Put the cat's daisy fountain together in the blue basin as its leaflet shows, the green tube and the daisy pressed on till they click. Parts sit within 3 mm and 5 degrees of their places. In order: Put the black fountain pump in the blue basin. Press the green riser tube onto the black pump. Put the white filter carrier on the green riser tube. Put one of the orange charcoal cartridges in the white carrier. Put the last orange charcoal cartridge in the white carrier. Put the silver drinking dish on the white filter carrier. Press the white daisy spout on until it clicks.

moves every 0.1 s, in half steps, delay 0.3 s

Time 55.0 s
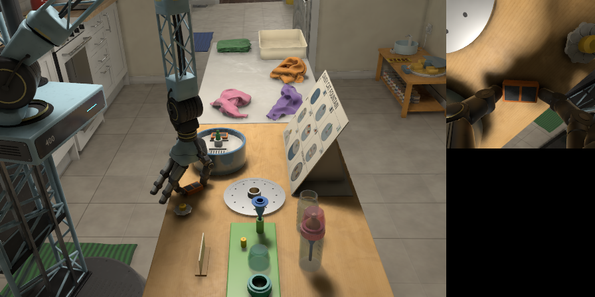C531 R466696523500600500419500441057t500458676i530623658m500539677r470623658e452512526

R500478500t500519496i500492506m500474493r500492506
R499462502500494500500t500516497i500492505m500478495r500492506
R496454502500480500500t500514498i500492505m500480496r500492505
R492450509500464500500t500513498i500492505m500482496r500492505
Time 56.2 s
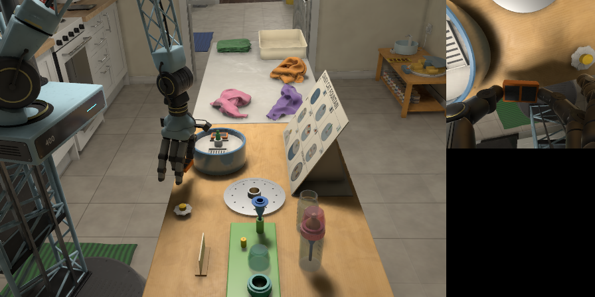C531 R460677532501600500470500405055t500460676i530598675m500538678r470598675e432497537

R492476556502434501500
R514478551502434501500
R534482547500432500500
R551486533500434500500
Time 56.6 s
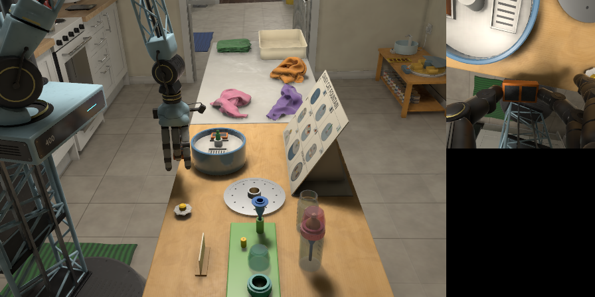C531 R455671544500600500522500402055t500459676i530594676m500537678r470594676e422491543

R561490518502434501500
R566494509502434501500
R568496503502434501500
R567496502500434500500
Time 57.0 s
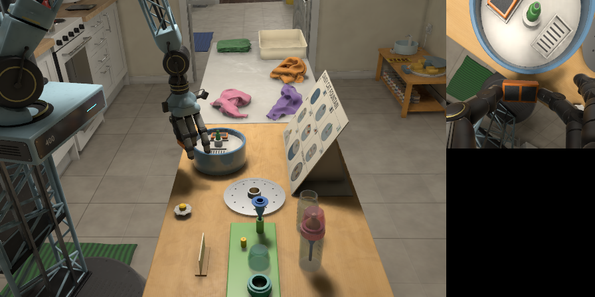C531 R463668552500600500564500423055t500459676i530594676m500537678r470594676e421492544

R567496499501434498500
R561498499501438498500
R554500498502448501500
R541500501500460500500
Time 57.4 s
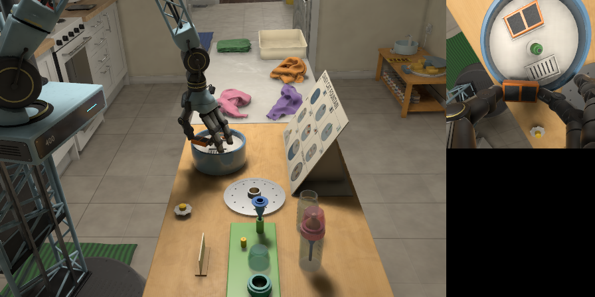C531 R475668552500600500589500455055t500459676i530594676m500537678r470594676e427494540

R530498502501470498500
R518498500501482498500
R508498499500492500500
R503500500500498500500
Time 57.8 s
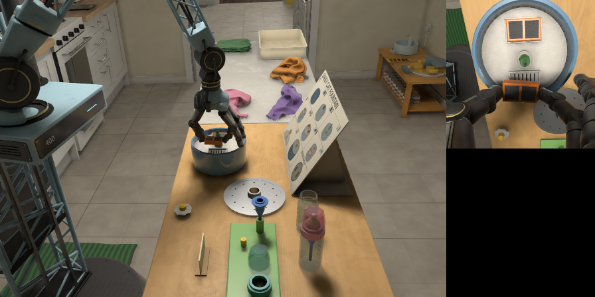C531 R486667552500600500600500490055t500459676i530594676m500537678r470594676e434497534

hold
hold
hold
hold
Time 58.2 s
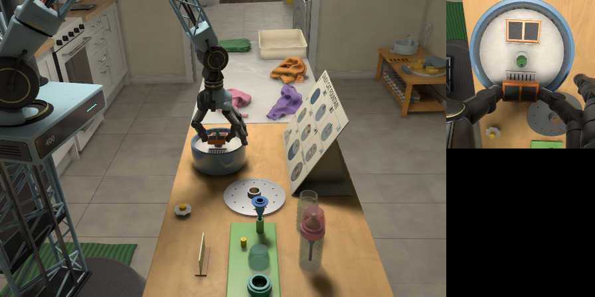C531 R487667552500600500600500494055t500459676i530594676m500537678r470594676e434497533

Rt500509498i500511494r500510495
Ri500513493r500513494
Ri500512493r500512493
Ri500512493r500512493
Ri500512492r500512492
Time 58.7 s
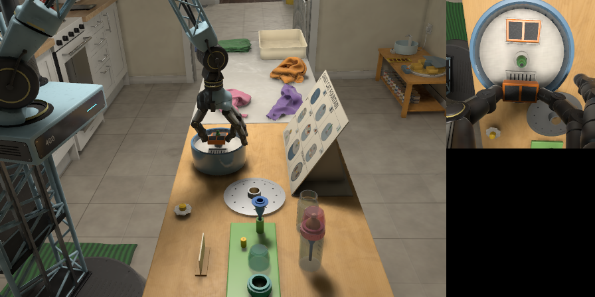C531 R487667552500600500600500494055t500459676i530596675m500537678r470596675e434497533

Ri500511492r500512492
Ri500509493r500511492
Ri500506495r500509493
hold
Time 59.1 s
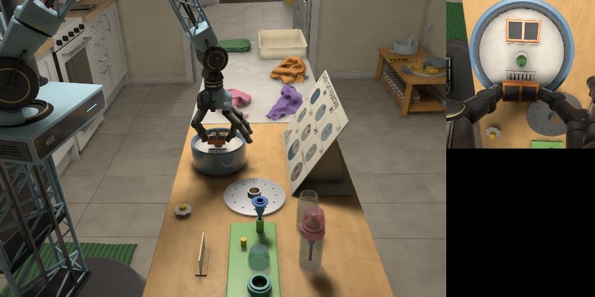C531 R487667552500600500600500494055t500459676i530614665m500537678r470614665e434497533

hold
R498512499
R498524499
R500536500501500498500
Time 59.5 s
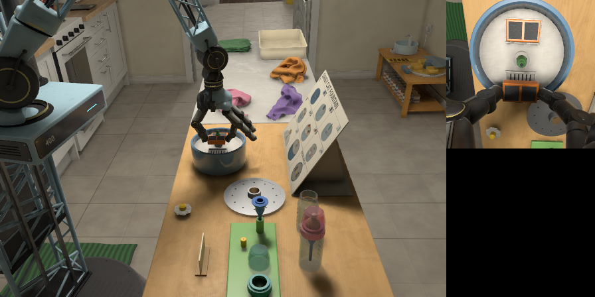C531 R487667552500600500600500494055t500459676i530621659m500537678r470624657e434497533

R502536501
R499534502
R499528502
R500520500
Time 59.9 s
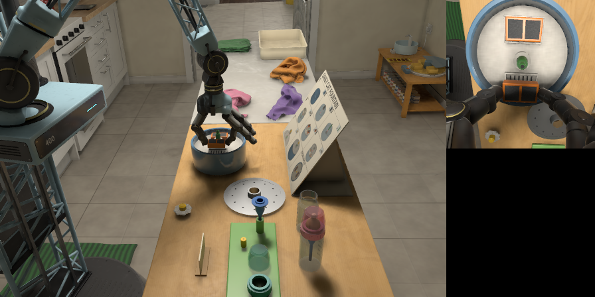C531 R487672552501600501600499494055t500459676i530622659m500537678r470624657e438501534

R498512499
R500506500
hold
hold
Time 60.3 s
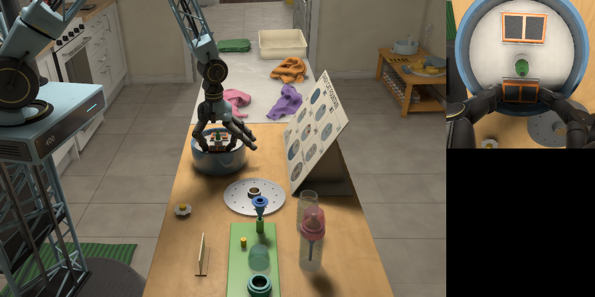C531 R487678552501600501600499494055t500459676i530622659m500538678r470624657e441504535

hold
R498502499t500504499m500493499r500501499
R500500500t500501500m500499500r500499500
Rt500499500m500501500r500499500
R500500500r500500501
Rt500499500m500501500
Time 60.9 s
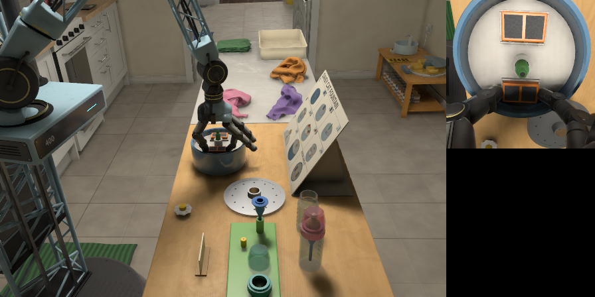C531 R487678552501600501600499494055t500459676i530622659m500538677r470625657e441504535

R500496500t500498500r500500501
R500480500t500494500m500505500r500501500
R500458500t500490500i500502499m500510500
R498432499t500492500m500508500
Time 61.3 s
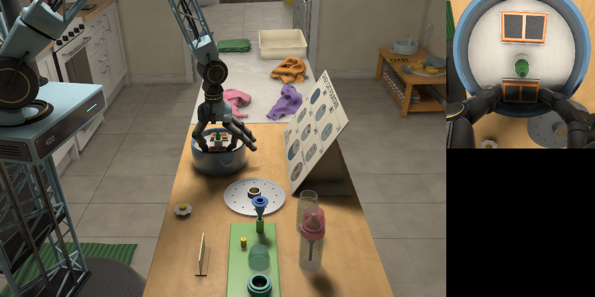C531 R487678552501600501600499494059t500458676i530622659m500540678r470624657e441504535

R501420496t500495500i500502499
R518430476500510500500
R534452450500522500500
R552490426499532502500
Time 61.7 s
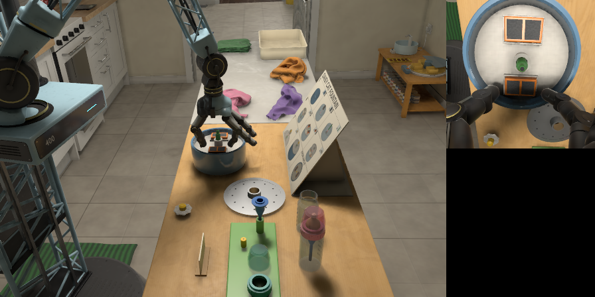C531 R487670552501600501600499494073t500451676i530623658m500547678r470624658e436499534

R560520417499536502500
R564538410499538502500
R564540410500538500500
R562538408500538500500i500501500
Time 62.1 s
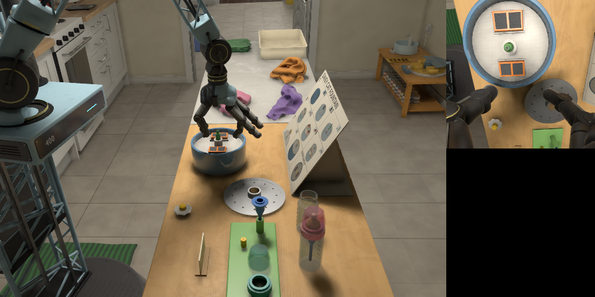C531 R494661542501600500598499479075t500449676i530624657m500548678r470623658e435495527

R561538413500536500500
R555534423500532500500
R544528435498528499500
R533520452498522499500
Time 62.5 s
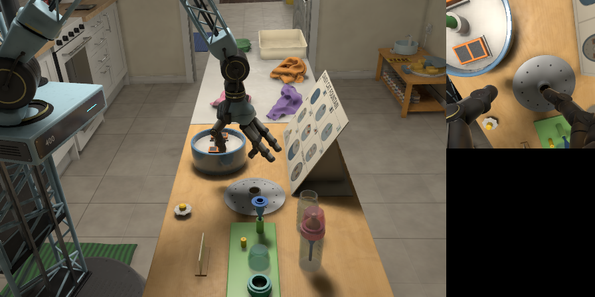C531 R507669524500600500589500454075t500449676i530625656m500548678r470623658e446504520

R523514467498514499500
R513508482
hold
hold
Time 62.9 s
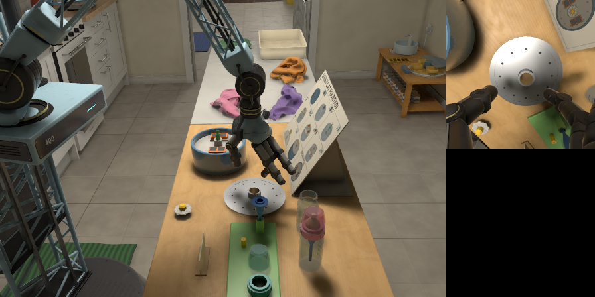C531 R515674512500600500579500438076t500449676i530624658m500548678r470623658e452509516

R500498500500502500500
R500500500
hold
R500508500t500504500m500497500
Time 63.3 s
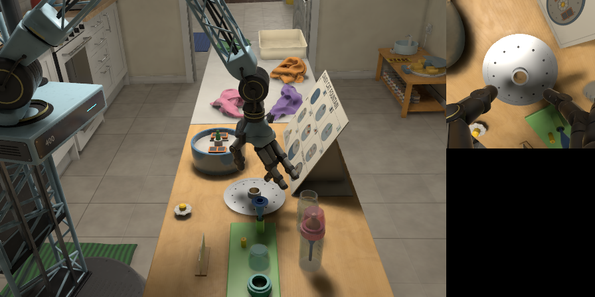C531 R516675510500600500578500437076t500449676i530624658m500548678r470623658e452510516

R500524500t500505500m500495500
R502544501
R500562503t500505500m500495500
R500564503t500501500m500499500
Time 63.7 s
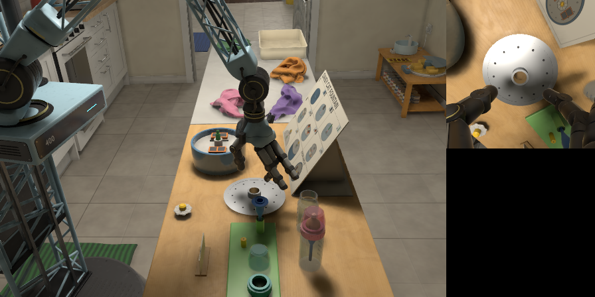C531 R516676510500600500577500436074t500450676i530624658m500547678r470623658e453511516

R499560502t500506499i500499500m500491499r500499500
R500544500t500501500i500501499m500499500r500501499
R500532500t500503500m500496500
R498518499i500503497m500502501r500503497
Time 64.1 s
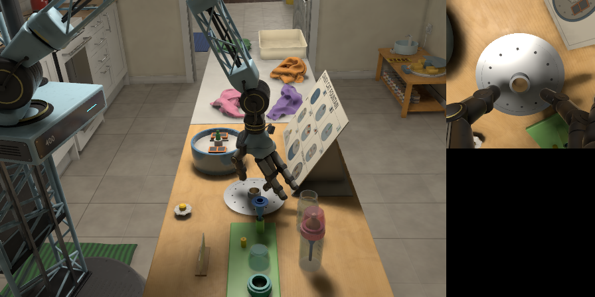C531 R517687510499600500577500437065t500454676i530624658m500543678r470623658e460519516

Ri500504496r500505496
hold
hold
hold
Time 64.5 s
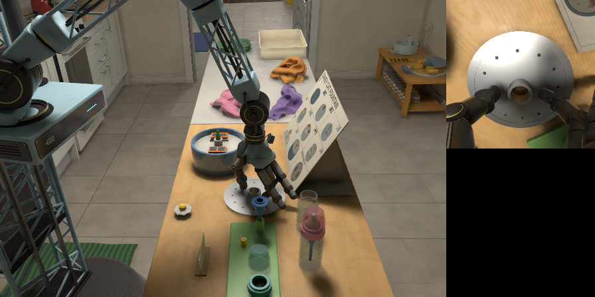C531 R516693511499600500577500437059t500457675i530622660m500540678r470621660e462523516

Rt500501500i500504497m500498500r500502498
Rt500505500m500495500
Rt500508500m500491500
Rt500511500m500489500
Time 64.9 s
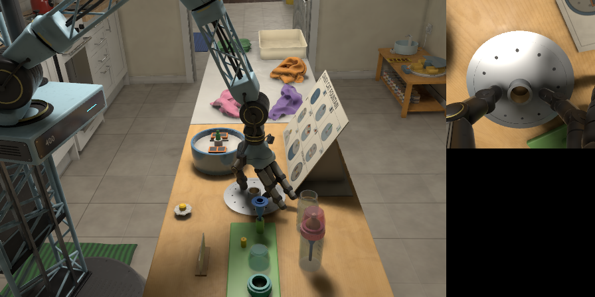C531 R516693510500600500577500437059t500458676i530621660m500540678r470623658e462523516

Rt500502500m500496499r500502498
Rt500509498i500496504m500487496r500499500
Rt500501500i500500499m500498500r500502498
Rt500504500i500501499m500502501
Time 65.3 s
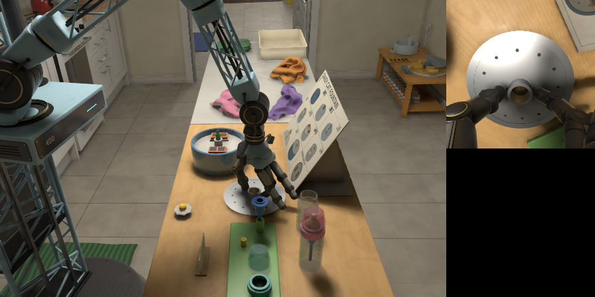C531 R516693510500600500577500437041t500466676i530625657m500531678r470622659e462523516

Rt500505499i500500499m500494499
Rt500513497i500495504m500480494r500500499
Rt500520494i500493506m500469488r500496503
Ri500492506r500493506
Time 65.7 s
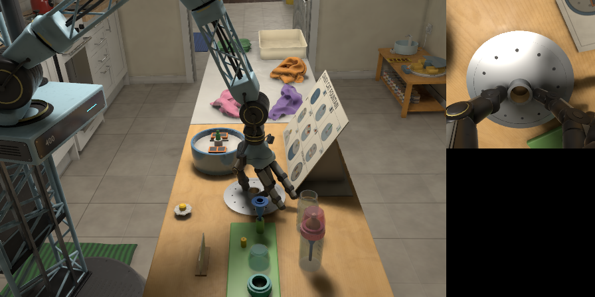C531 R516693510500600500577500436039t500467676i530624657m500530678r470620661e462523516

R500498500t500521493i500492506m500470488r500494504
R500486500t500519494i500492506m500472489r500496503
R500470500500498500500t500518494i500492505m500473490r500497502
R500450500500494500500t500517495i500492505m500474491r500494504
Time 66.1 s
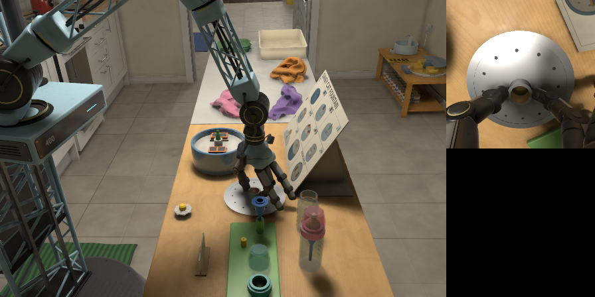C531 R516693510500600500577500436035t500469675i530615664m500527677r470612667e462523516

R500434500500490500500i500492505m500475491r500497502
R498416506500484500500t500516495i500492505r500497502
R493404515500480500500i500492504m500476491r500498501
R480410536500476500500i500492504m500476492r500499501
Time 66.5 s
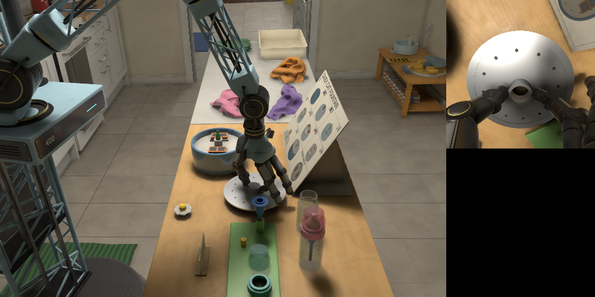C531 R517685511500600500579500439035t500469675i530606670m500527677r470607671e457516516

R468426559500476500500t500515495i500493503r500499500
R458442577500476503500i500496502m500477492r500499501
R454450585500476503500
R453456586499476502500t500515496r500498501
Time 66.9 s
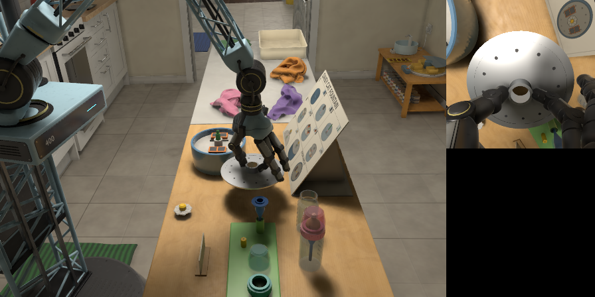C531 R513668517501600500588499452035t500469675i530597675m500528678r470606672e446504517

R452460588500476500500r500502499
R452470591502476501500
R452482591502474501500r500501499
R451492592502476501500t500514496r500500499
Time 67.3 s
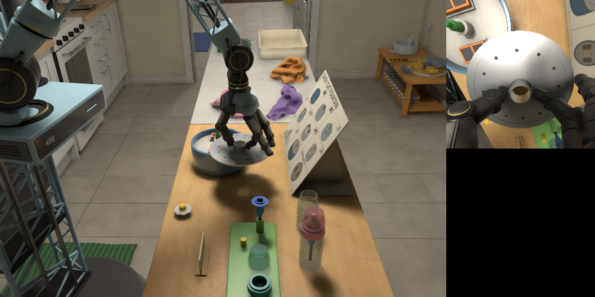C531 R504658534501600500594499467035t500469675i530595676m500528678r470604673e436496525

R451498592500476500500m500478493
R456500580499480502500r500497502
R464502567502482501500r500493504
R473502550502488501500
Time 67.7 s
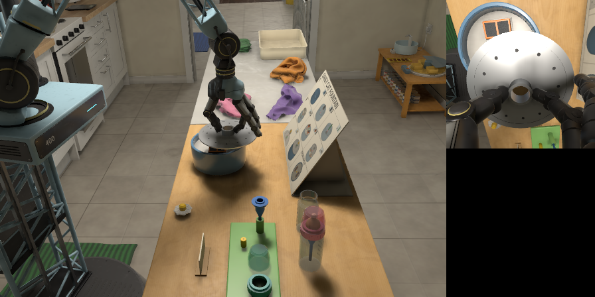C531 R494656553500600500599500484035t500469675i530595676m500528678r470605671e430493532

R480502536500490500500t500513496m500479493r500497501
R490498518r500498500
Rr500498501
R501498498r500496502
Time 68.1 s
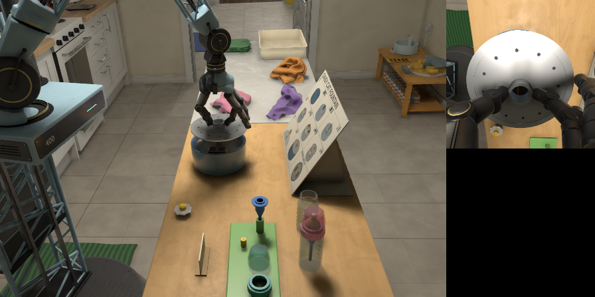C531 R488657564500600500600500494035t500469675i530595676m500528678r470599675e428493537

hold
hold
R499508502
R499520502
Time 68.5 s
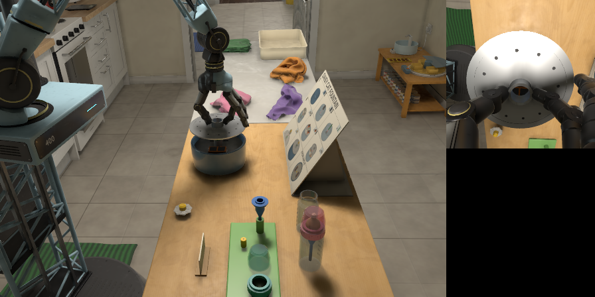C531 R488657565500600500600500495035t500469675i530595676m500528678r470597676e427493537

R499532502
R500538500
R498540499
R500540500
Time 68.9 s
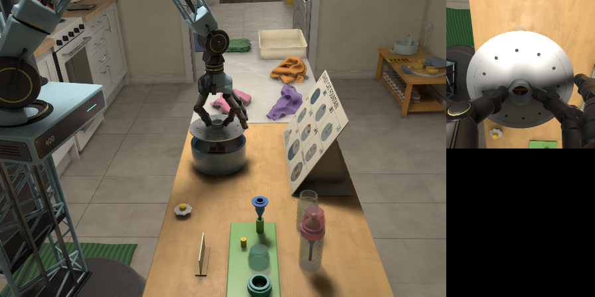C531 R488661565500600500600500495035t500469675i530595676m500528678r470595676e430495539

R500536500
R500528500
R498518499
R498510499
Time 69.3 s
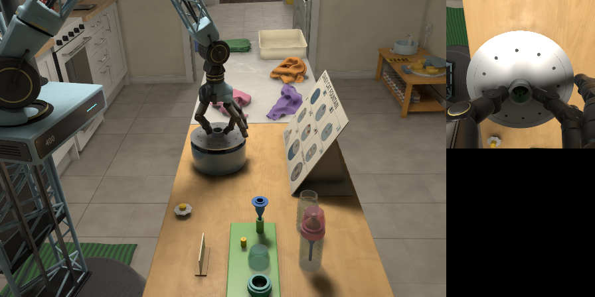C531 R488669565500600500600500494035t500469675i530595676m500528678r470595676e434500541

R498504499
hold
hold
Rt500507498m500489497
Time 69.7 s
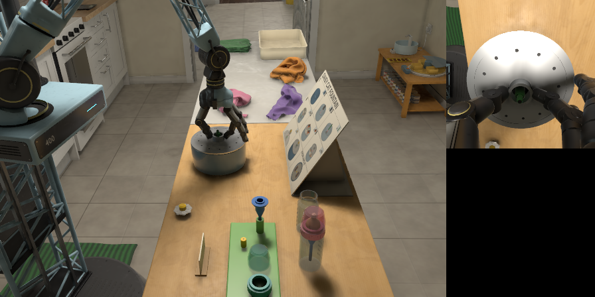C531 R488671565500600500600500494035t500469675i530595676m500528678r470595676e436502542

R500500500t500499500m500499500
Rm500501500
Rt500499500
Rm500501500
R500496500t500499500
R500480500t500495500i500502499m500505500r500502499
R498460499t500490500i500515492m500510500r500515492
R496440492t500490500i500517491m500509500r500517490
R491434479t500494500i500517490r500516490
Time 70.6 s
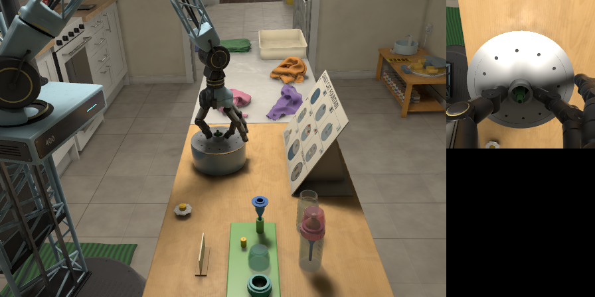C531 R488670565500600500600500494041t500466676i530595676m500531678r470595676e435501541

R483458449500498500500t500498500i500515489m500502500r500514490
R470492417i500513490r500513490
R465518399499498502500i500510492r500510492
R462524397499498502500
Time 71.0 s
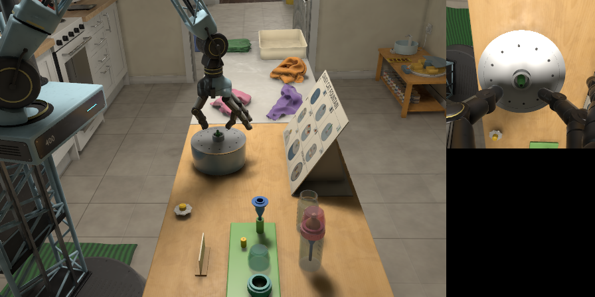C531 R486659561501600500600499495058t500458676i530614665m500540678r470614665e428493536

R460526398500496500500
R462526400
R463526398502498501500i500501499r500501499
R462526400500498503500
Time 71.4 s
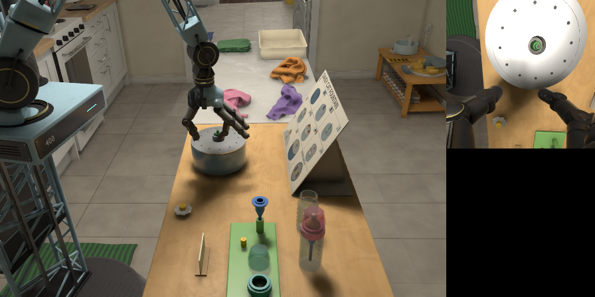C531 R480663543500600500600500496058t500458676i530623658m500540678r470623658e429491528

R462526397499498502500
R462526400500498500500
R463526401500496500500
R465526402
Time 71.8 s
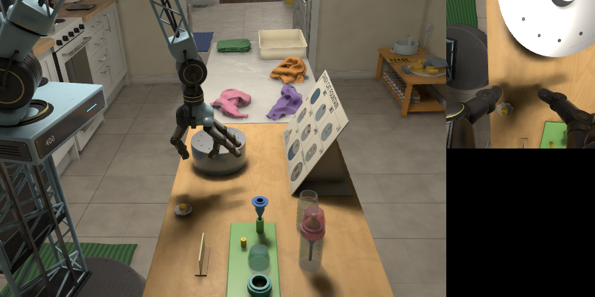C531 R471669520500600500600500499058t500458676i530624657m500540678r470624657e433491513

R469522413
R471518429
R480514446500498500500
R485510461
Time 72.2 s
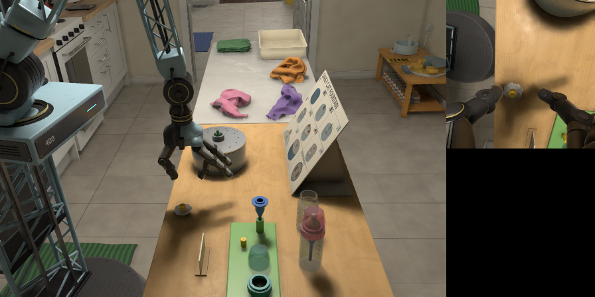C531 R464674501500600500600500501058t500458676i530624657m500540678r470624657e436493499

R493504478
hold
R500500500
hold
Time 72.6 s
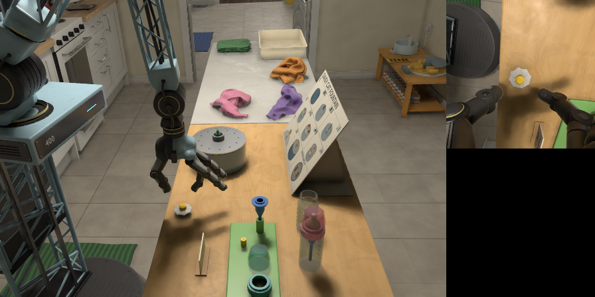C531 R461676493500600501600500501058t500458676i530624657m500540678r470624657e437494492

hold
R502512501t500503500m500496500
R502528501t500504500m500495500
R502546504t500505500m500495500
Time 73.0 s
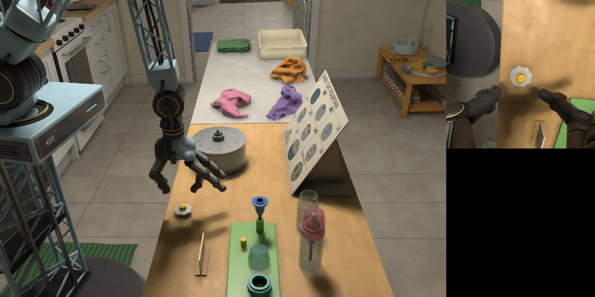C531 R461676493500600500600500502058t500458676i530624657m500540678r470624657e437494492

R502554504t500504500m500495500
R500552503t500504500m500496500
R502544501t500502500m500496499
R500530500t500509498i500496504m500487496r500495504
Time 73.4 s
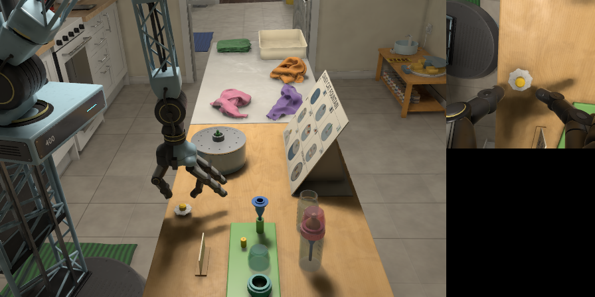C531 R461682493500600500600500502050t500462676i530625657m500535678r470625657e442498493

R500520500t500502500i500501500m500499500r500501500
Rt500505499i500498502m500493499r500499501
Rt500498501i500501499m500506502r500503498
Ri500501499
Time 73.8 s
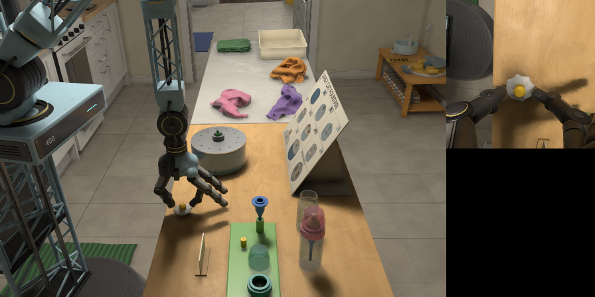C531 R462691493500600500600500501034t500468675i530623658m500525676r470622659e451507493

Rt500498501i500504496
hold
Rt500503500i500503498m500497500
Rt500507500m500493500
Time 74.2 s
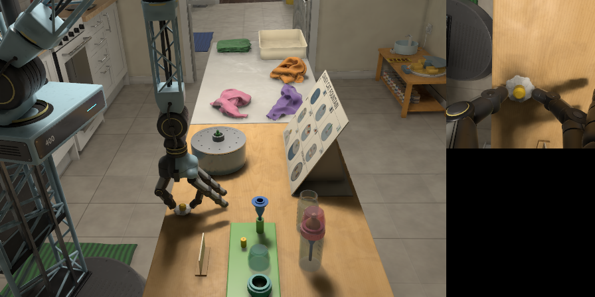C531 R462691493500600500600500501040t500467676i530622659m500530678r470625657e451507494

Rt500510500m500489500
Rt500512500m500489500
Rt500505500m500497500
Rt500506498i500498502m500492497r500498502
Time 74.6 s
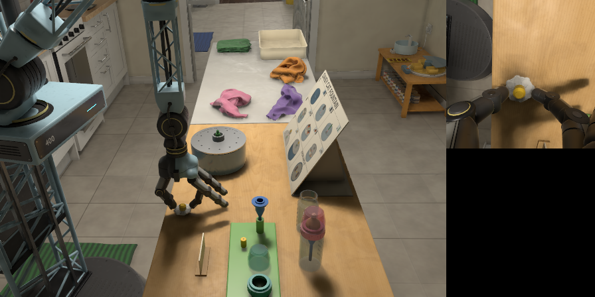C531 R462691493500600500600500501030t500471676i530624657m500525678r470625657e451507494

Rt500512496i500494505m500481493r500495504
Rt500519492i500493506m500471487r500492507
R500492500t500520492i500492506m500472487r500492506
R500478500i500492506m500473487r500492506
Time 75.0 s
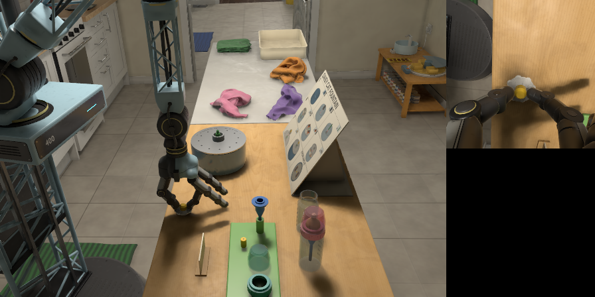C531 R462691493500600500600500501017t500478675i530623659m500518677r470623658e451507494

R500460503i500492506r500492506
R502444510i500492505r500492505
R511436530499502502500i500492505r500492505
R522434558i500492505r500492505
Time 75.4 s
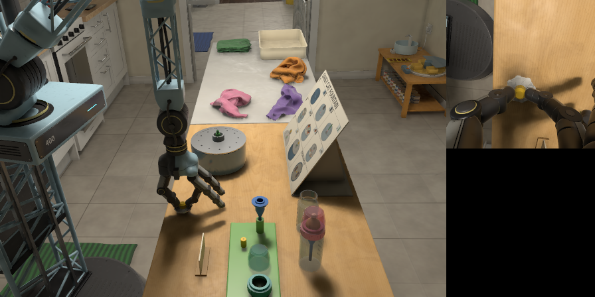C531 R462688493500600500600500501014t500479675i530614665m500517676r470614665e449505494

R530442583500502500500t500520492i500492505r500492505
R535454595500502500500i500492505r500492504
R535462598500504500500i500493504r500495503
R538464600
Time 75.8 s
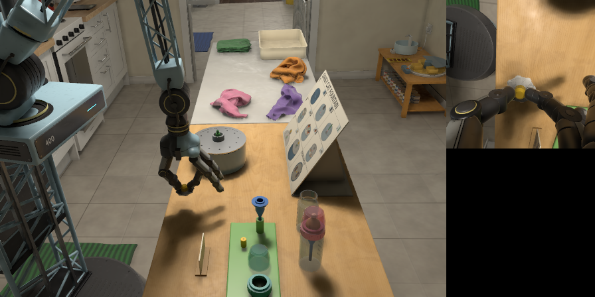C531 R465675504500600500600500500014t500479675i530604672m500517676r470604672e437493502

R537462602500502500500r500496501
R538462600500502500500r500498500
R538462600
R537464602500502500500i500499500r500498501
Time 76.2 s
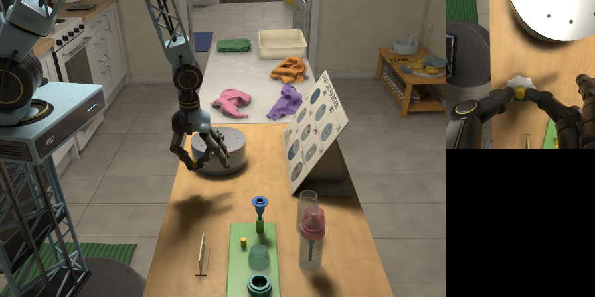C531 R473667524500600500600500498014t500479675i530597676m500517676r470599675e431490516

R535464601
R535464601500504500500
R535470592i500498500
R531478581
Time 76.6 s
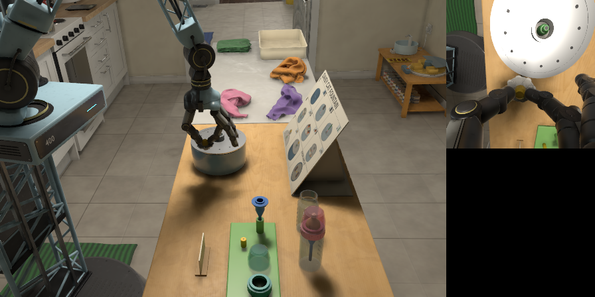C531 R480659544500600499600500497014t500479675i530596676m500517676r470595676e426489527

R524488565
R517494548503502500500
R511498530
hold
